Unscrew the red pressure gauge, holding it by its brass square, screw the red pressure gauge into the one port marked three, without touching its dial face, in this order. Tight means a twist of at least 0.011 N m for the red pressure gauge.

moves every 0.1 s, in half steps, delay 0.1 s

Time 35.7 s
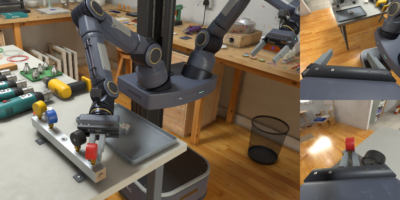C526 R467618406500538407400500501011e446548519 L611583525433566467464511593110e619522613

R500496502500500500506
hold
hold
hold
hold
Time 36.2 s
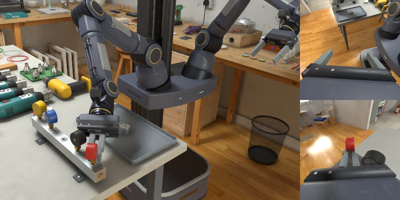C526 R467618406500538408400500500011e446548519 L611583525433566467464511593110e619521613

hold
hold
R501498508
R500496514
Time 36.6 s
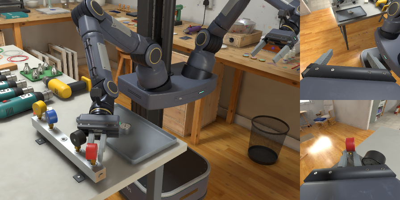C526 R467618406500538407400500501017e446548519 L611583525433566467464511593110e619521613

R501492520498502500500
R501490524500508500500
R505492521500518500500
R511494517500530500500
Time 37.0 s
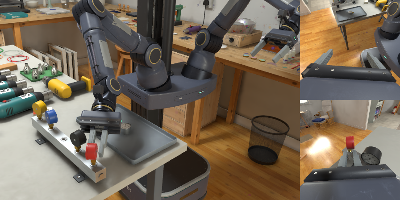C526 R467617410496538407400500505017e447546521 L610583525433566467464511593110e619521613

R513496506500546500500
R512494500500560500500e560506443
R514498498500568500500
R514500496500568500500
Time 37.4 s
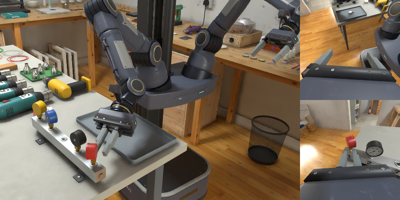C526 R470616410463537415408501540017e458543513 L611583525433566466464511593110e619521613

R515500494500568502500
R513498492502568500500
R511500490500568500500
R510500488500566500500
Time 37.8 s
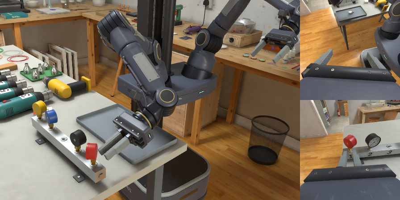C526 R472616408427538444439500579017e472554498 L611583525433566466464511593110e619521613

R507500491500558500500
R501498492500548500500
R497498492500542502500
R497498494498534502500
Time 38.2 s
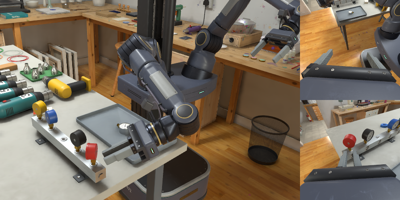C526 R473617406410538478476500597017e489570486 L611583525433566466464511593110e619521613

R499498496498526500500
R500496498498520500500
R500496502
hold
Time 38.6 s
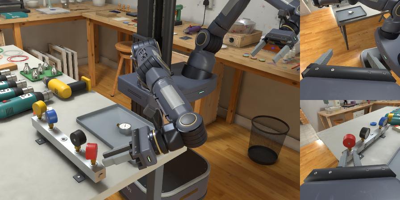C526 R473617404408538495495500600017e505586482 L611583525433566466464511593110e619521613

hold
hold
hold
R490500501500502500500
R480502501
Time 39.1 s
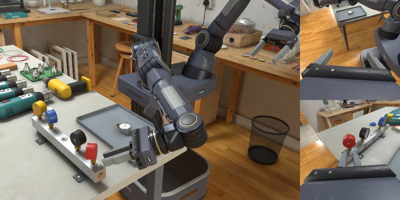C526 R473617404407538495495500600017e506586482 L611583525433566466464511593110e619521613

R480504501
R482500503
R488500504
R492500503500500500492
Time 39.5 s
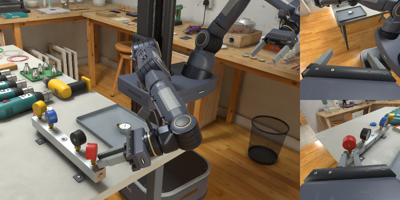C526 R469618404407538496496500600017e504588482 L611583525433566466464511593110e619521613

hold
hold
hold
hold
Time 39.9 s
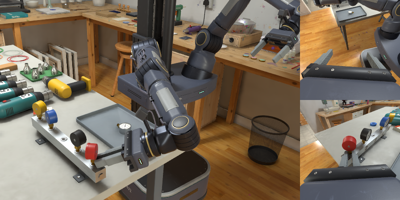C526 R468618404407538496496500600012e504588482 L611583525433566466464511593110e619521613

R498496502500498500500
R498496502500494500500
R498496502500490500500
R499496504500486500500
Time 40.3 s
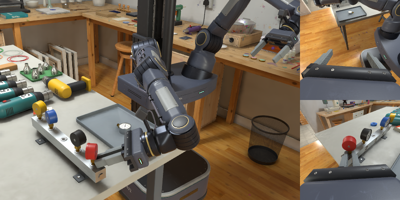C526 R468618404408538494494500600012e502585482 L611583525433566466464511593110e619521613

R499496504500484500500
R499496504500482500500
R499496504500478500500
R499496504500476500500
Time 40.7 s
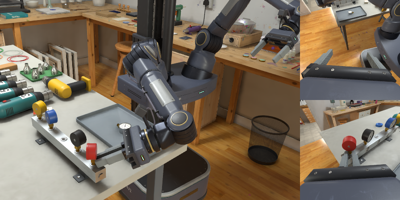C526 R468618404409538484482500598012e492576484 L611583525433566467464511593110e619521613

R499496504500476500500
R499496504500474502500
R499496504500470502500
R499496504500470500500
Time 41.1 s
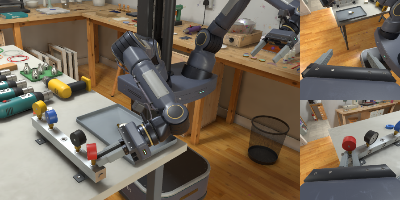C526 R468618405414537466463500593012e483567488 L611583525433566467464511593110e619521613

R499496504500470500500
R499496504500468500500
R498496502500468500500
R496496503500470500500
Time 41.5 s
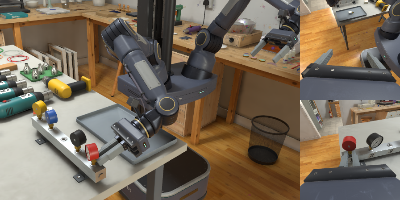C526 R468618405425538446442500581012e474558494 L611583525433566467464511593110e619521613

R496496503500470500500
R496496503500470500500e466478527
R496496503498468500500
R496496503498468502500
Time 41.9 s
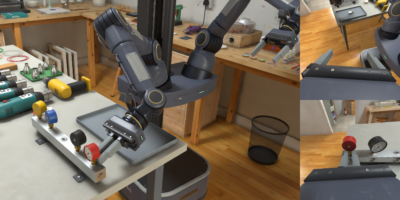C526 R468618405440538430424500565012e467552501 L611583525433566467464511593110e619521613

R496496503500470502500
R496496503500470500500
R496496503500470500500
R496496501500470500500
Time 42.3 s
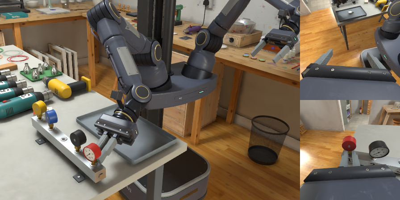C526 R468618406459538417410500544012e461547508 L611583525433566467464511593110e619521613

R498496500498470500500
R496496501498470500500
R498496500500470500500
R498496500500470502500
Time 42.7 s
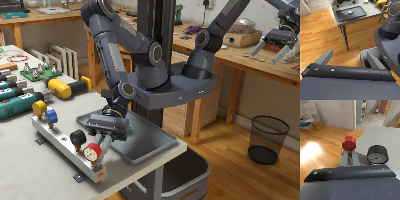C526 R467618406480537409402501522012e455545514 L611583525433566467464511593110e619521613

R498498500498474502500
R498498500498482500505
R498498500500492500500
hold
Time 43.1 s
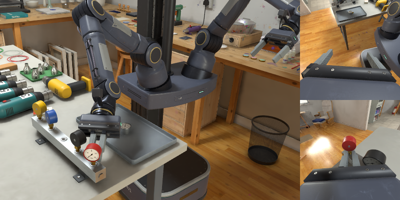C526 R467618406498537407400500502012e447548519 L610583525433566466464511593110e619521613

hold
R498498502
R499496510500500500500
R500494516
